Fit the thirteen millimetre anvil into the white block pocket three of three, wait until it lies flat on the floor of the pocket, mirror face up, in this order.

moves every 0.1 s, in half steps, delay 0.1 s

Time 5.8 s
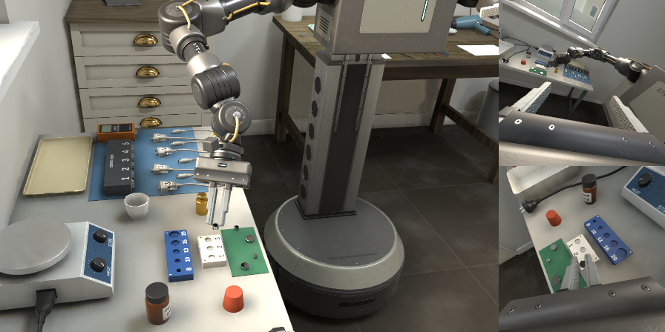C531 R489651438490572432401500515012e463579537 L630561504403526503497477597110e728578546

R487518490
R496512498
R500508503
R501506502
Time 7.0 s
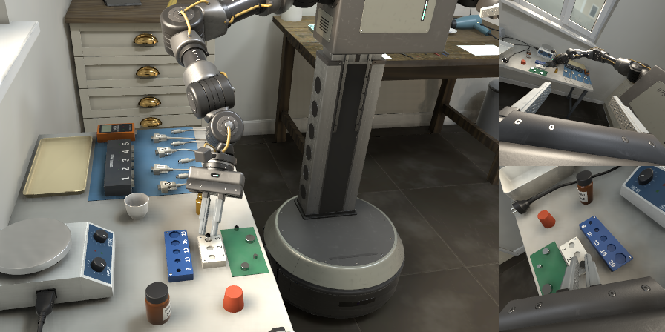C531 R486655436489572432401500516012e464581536 L630561504403526503497477597110e728578546

R501506502
R501506502
R500506500
R500506500
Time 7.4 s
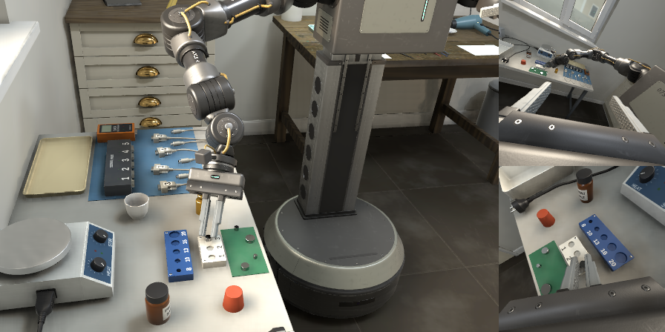C531 R486656436489572432401500516012e464582536 L630561504403526503497477597110e728578546

R500504500
R500502500
hold
hold
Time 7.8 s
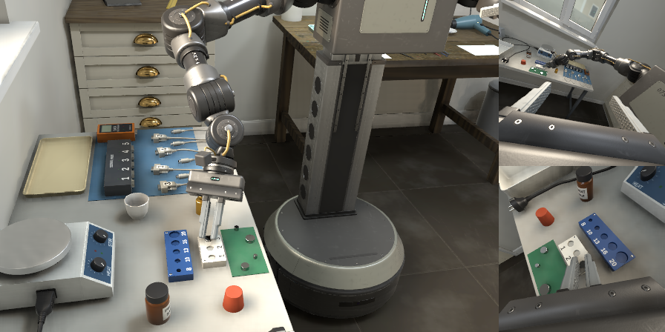C531 R486657436489572432401500516012e464582536 L630561504403526503497477597110e728578546

hold
hold
R500500500500500500509
hold
hold
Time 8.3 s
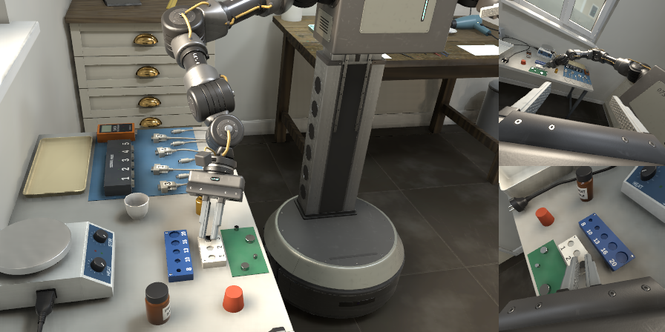C531 R486657436489572432401500516013e464582536 L630561504403526503497477597110e728578546

hold
R500492503500500500506
R501478504
R503458513500500500517
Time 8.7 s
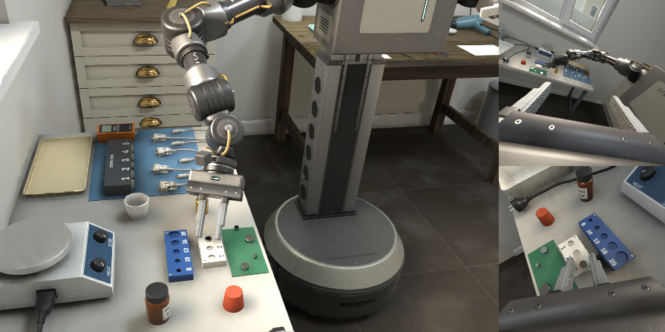C531 R486656436489572432401500516027e464582536 L630561504403526503497477597110e728578546

R505440529
R506432544500500500519
R507434555
R509442561500500500512
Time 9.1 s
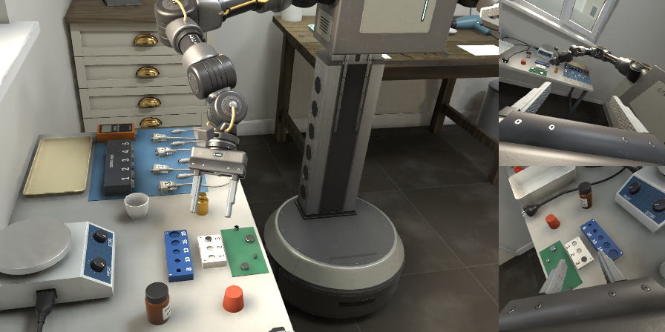C531 R487644443489572432401500516060e460577540 L630561504403526503497477597110e728578546

R509450561
R509462554
R506474541
R505484526
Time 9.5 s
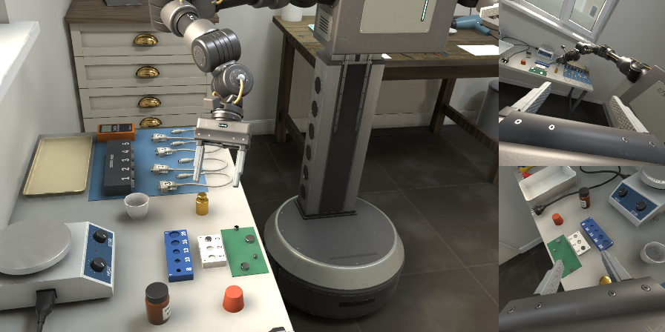C531 R489635455489572431401500516070e455570548 L630561505403526503497477597110e728578546

R503492513
R501496507
hold
hold
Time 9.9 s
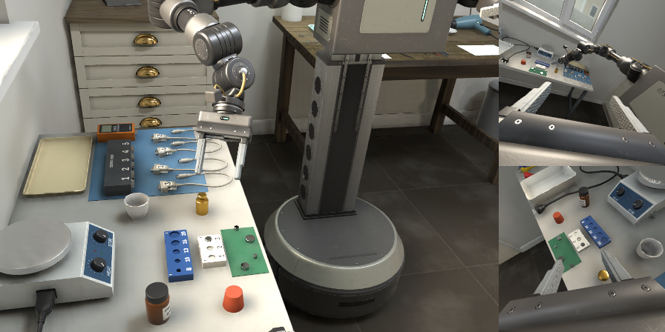C531 R489633457489572432401500515070e454568550 L630561504403526503497477597110e728578546

hold
hold
hold
hold
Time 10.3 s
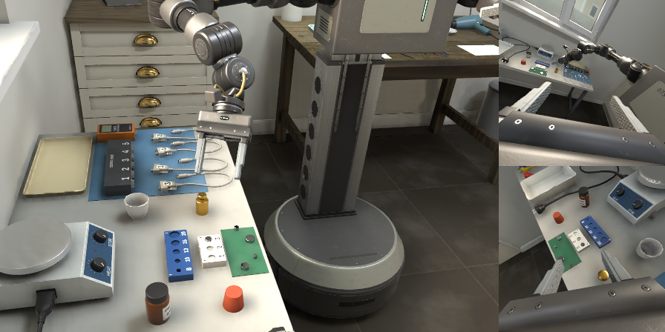C531 R489633457489572432401500515070e454568550 L630561504403526503497477597110e728578546

hold
hold
hold
hold
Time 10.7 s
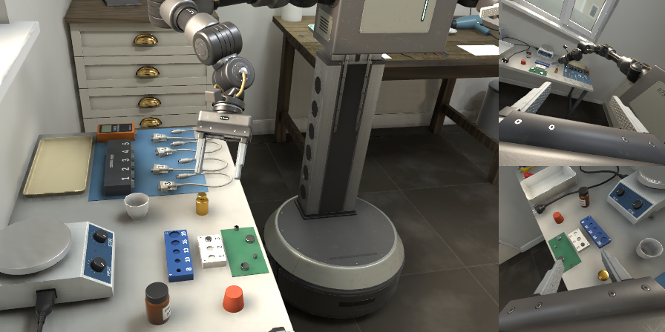C531 R489633457489572432401500515070e454568550 L630561504403526503497477597110e728578546

hold
hold
hold
hold
